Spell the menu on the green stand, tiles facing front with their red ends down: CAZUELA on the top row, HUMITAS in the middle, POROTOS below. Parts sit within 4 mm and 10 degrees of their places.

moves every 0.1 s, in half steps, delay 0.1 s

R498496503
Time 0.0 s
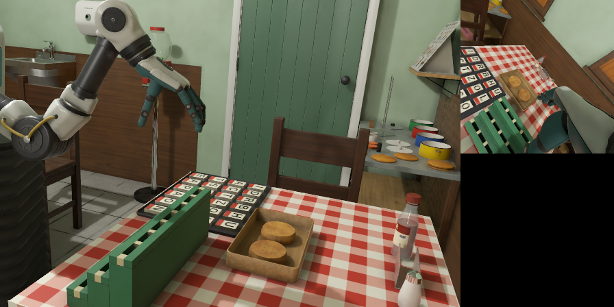C517 R471550448500600500600500507096t515488623i521606624m504606625r487607622l472604602e401564456

Rm500498500
Ri498500500m500481499r500489501l500498501
Ri496500500m500456485r500458494l502476507
Ri495500500m502444462r502436467l506446496
Rm502457456r503448447l507438468
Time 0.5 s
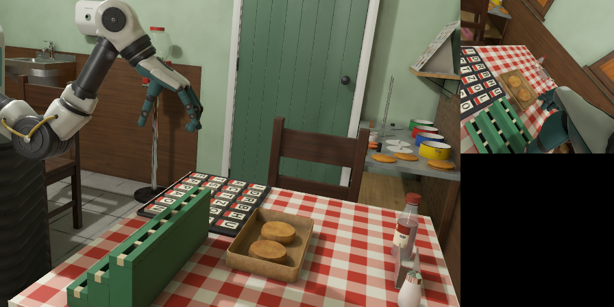C517 R471550449500600500600500507081t515488623i518606624m504563611r488565615l474579609e401564456

Ri498500500m502481468r502476454l504461454
Rm501495486r501496475l502487462
Rm500499493r500500493l500501484
Rm500500495l501500495
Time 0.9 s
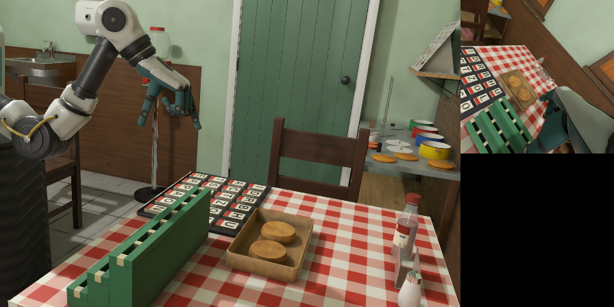C517 R471550449500600500600500507072t515488623i516605624m506543578r490540568l478539562e401564456

R497490500r500500498
R496472502l500500498e497478498
R496452502l500500499e496456499
R496438502500500497500l500500499e494440501
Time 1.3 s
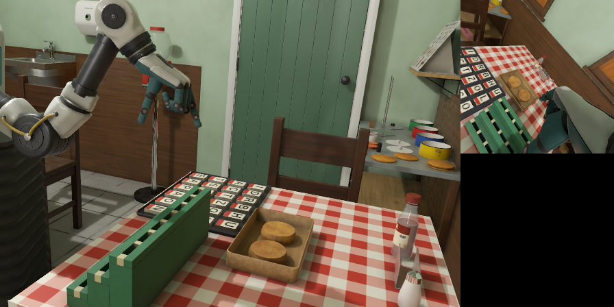C517 R471545448500600500600500507072t515488623i516605624m506544574r490540566l478539560e401559456

R496442502e494442501
R499450502e492448501
R500458503e492450501
R500470503499500502500e487458500
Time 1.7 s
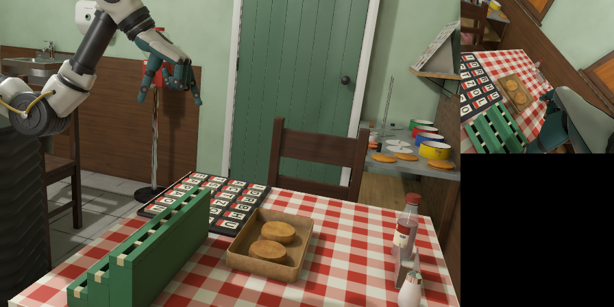C517 R471535448501600500600499507072t515488623i516605624m506544574r490540566l478539560e399549457

hold
hold
hold
hold
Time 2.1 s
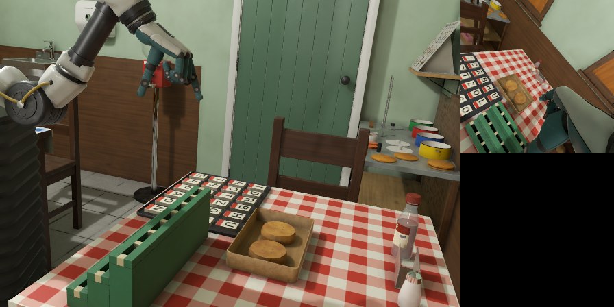C517 R471534448500600500600500507072t515488623i516605624m506544574r490540566l478539560e398546457

hold
hold
B502503498
B509512493
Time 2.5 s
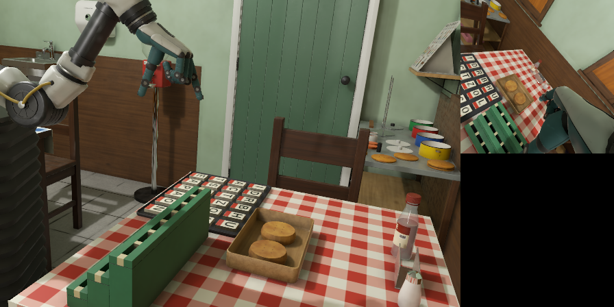C517 R471534448500600500600500507072t515488623i516605624m506544574r490540566l478539560e398546457

B518523487
B526534481
B532542477
B536547473
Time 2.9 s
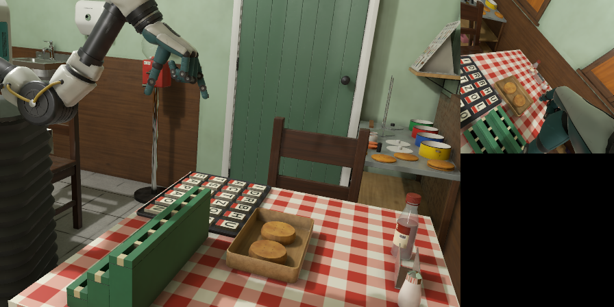C517 R476534455500600500600500502072t515488623i516605624m506544574r490540566l478539560e405546468

B538549471
B537548472
R496498495 B534544475
B528537479
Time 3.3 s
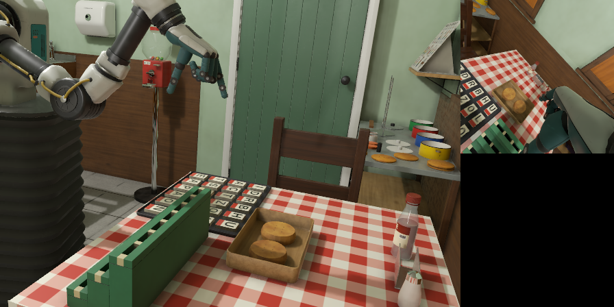C517 R485534463500600500600500494072t515488623i516605624m506544574r490540566l478539560e414546481

B521528484
B513516491
hold
hold
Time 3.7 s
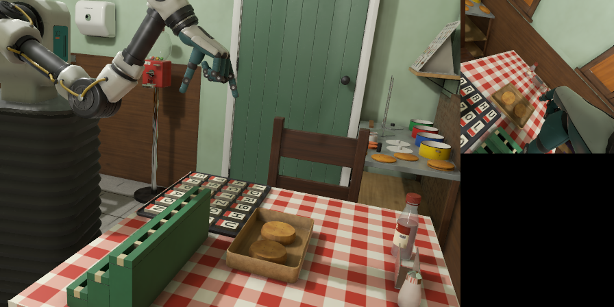C517 R489534467500600499600500491072t515488623i516605624m506544574r490540566l478539560e418546486

hold
hold
hold
hold
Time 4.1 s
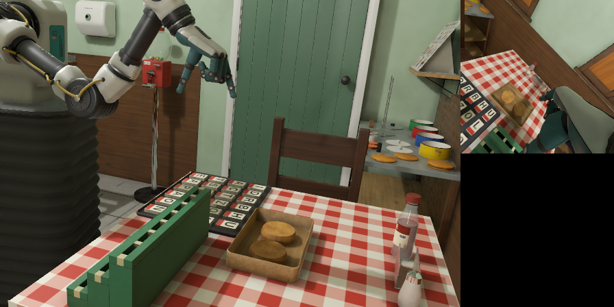C517 R488534465500600500600500491072t515488623i516605624m506544574r490540566l478539560e419546486

hold
hold
hold
hold
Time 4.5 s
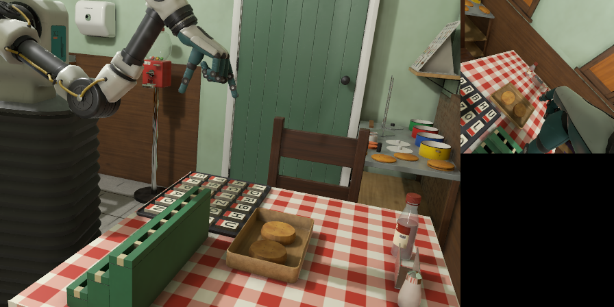C517 R489534466500600500600500491072t515488623i516605624m506544574r490540566l478539560e419546486

hold
hold
R499496502
R498496499500498497500
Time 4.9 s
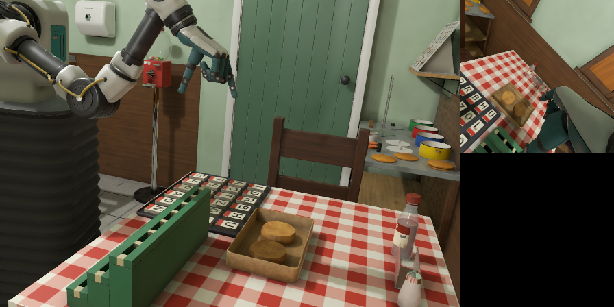C517 R489534466500600500600500491072t515488623i516605624m506544574r490540566l478539560e419546486

R499496492496498495500
R500496487496496492500
R502494481493494489500
R503494477493492487500
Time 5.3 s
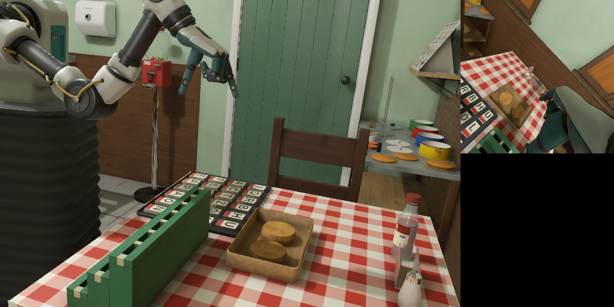C517 R489534463505600497600495494072t515488623i516605624m506544574r490540566l478539560e417547484

R502492471489490484500
R500490467489488481500
R500486464486488479500
R498484463484486475500
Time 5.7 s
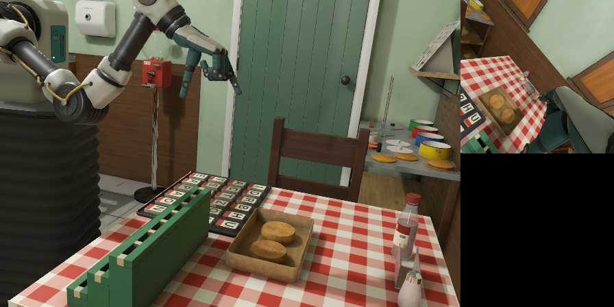C517 R491533456516598491599484501072t515488623i516605624m506544574r490540566l478539560e412549477

R497478465481484472500
R494474465479482471500
R492470468478480470500
R489466471475480470500
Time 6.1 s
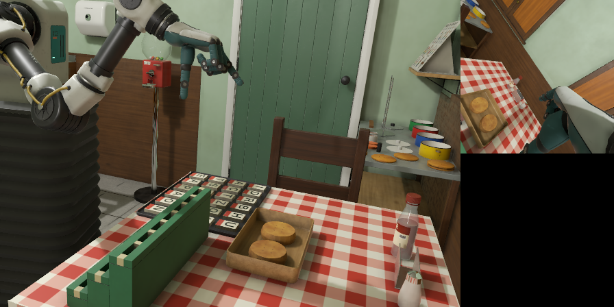C517 R491528448536591481593467516072t515488623i516605624m506544574r490540566l478539560e403552467

R486462476473482469500
R482462481475484468500
R477464484476488469500
R471466485479492471500
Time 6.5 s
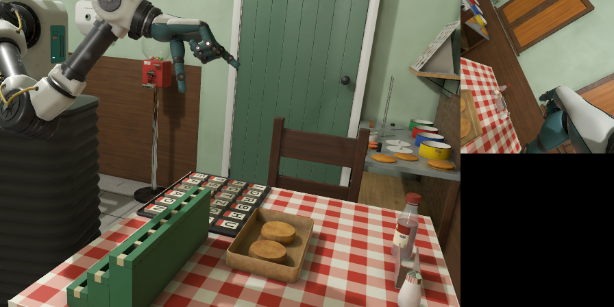C517 R489521443556578471582453532072t515488623i516605624m506544574r490540566l478539560e389553455

R467470487484500472500
R466478491488506473500
R467486497494512475500
R468488505498512476500
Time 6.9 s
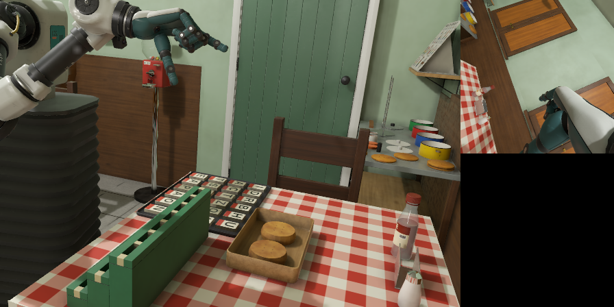C517 R483517441567564463574442535072t515488623i516605624m506544574r490540566l478539560e372550446

R469488517501510476500
R474486530502504474500
R476482544502498471500
R480474558501490470500
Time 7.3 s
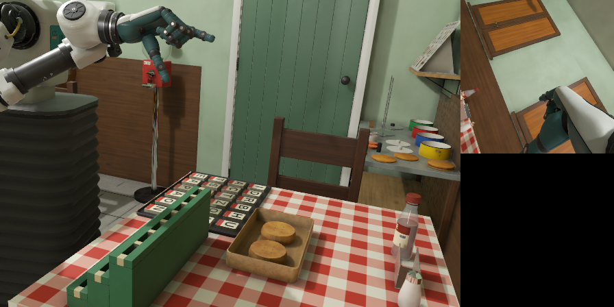C517 R478514445576552462564430531072t515488623i516605624m506544574r490540566l478539560e359547441

R482468572498482470500
R482462582496474472500
R481460589492470471500
R480460594488464473500e490498497
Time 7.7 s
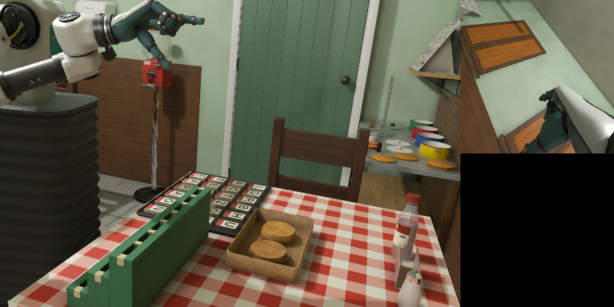C517 R474507460590535473544420541072t515488623i516605624m506544574r490540566l478539560e353544439

R481464596484462475500e499510504
R479470595479460478500e503506502
R480482591476462482500e509514507
R481492586473464486500
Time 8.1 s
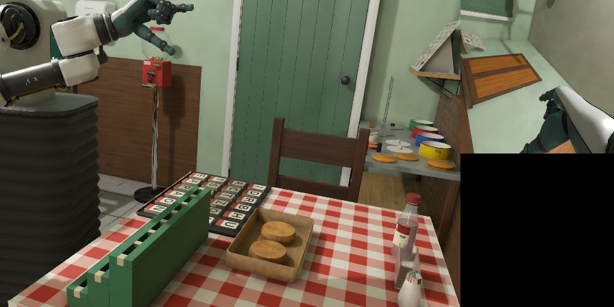C517 R469501478598519493519422559072t515488623i516605624m506544574r490540566l478539560e353545439

R484508579468466493500
R489522570466470499500
R495534559464474505500
R500544548464480510500
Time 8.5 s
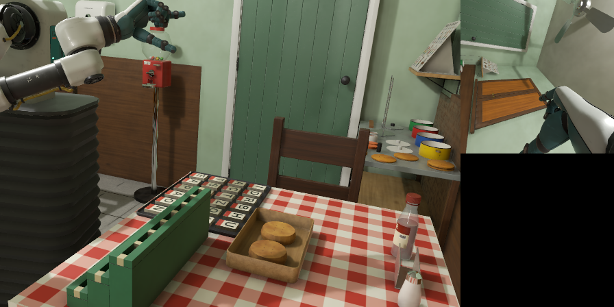C517 R466506492598517509504437578072t515488623i516605624m506544574r490540566l478539560e356548441

R505552536465484516500
R509560525465488519500
R510566513467494523500
R510568503469498524500
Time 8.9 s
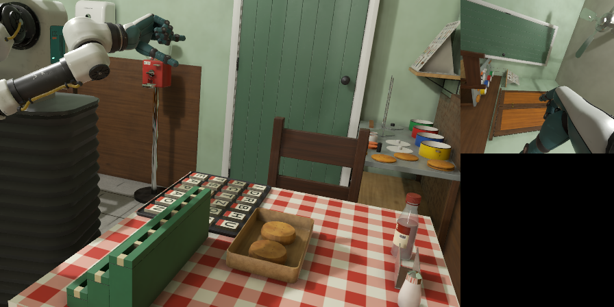C517 R467519497595531511503457590072t515488623i516605624m506544574r490540566l478539560e361551444

R512564494470502525500
R513562487472506526500
R512558481475508526500
R511556476478510526500
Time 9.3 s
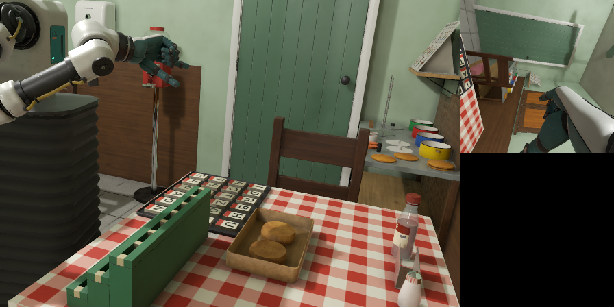C517 R470532494588547501512476596072t515488623i516605624m506544574r490540566l478539560e365553445

R508550473482512524500
R506542472483514522500
R505536474484514521500
R504532475487512517500
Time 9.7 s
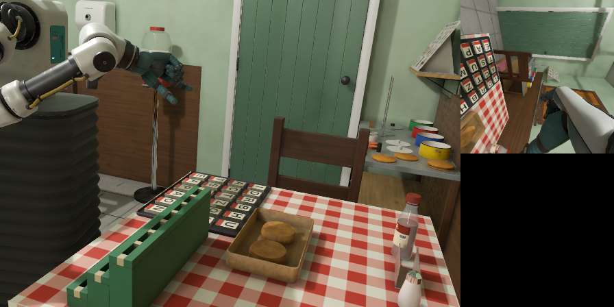C517 R471542488580559488523490597072t515488623i516605624m506544574r490540566l478539560e368554446

R503526477491512515500
R502520481492510514500
R501514486493508509500
R500510490494506508500
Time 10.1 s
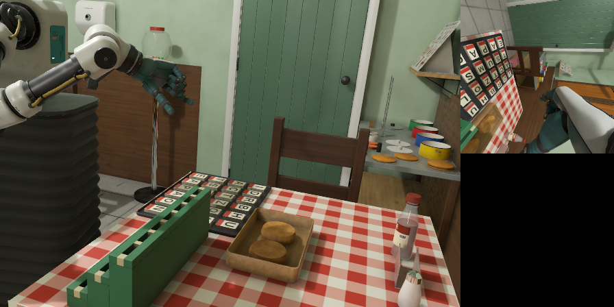C517 R472547483573565479530498595072t515488623i516605624m506544574r490540566l478539560e370554447

R501504493
R500500497499502502500
hold
hold
